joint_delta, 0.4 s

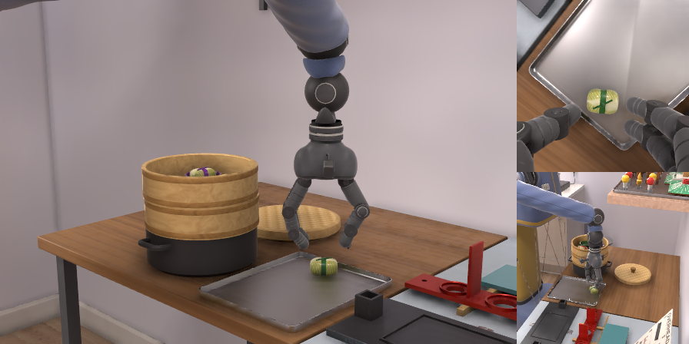R joints 112 58 -128 105 -68 6 -4, 710 -476 76, 0 0 -100, -74 67 0, 54, tips 0 -39 176, 15 38 178, -15 38 178. Torso joints 669. Base. Camera -119 -1376 471, 59 78 -22, 80 -60 -1

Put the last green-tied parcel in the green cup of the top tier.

R496502501500504495509501t500500500i500499500m500500500 B500500500
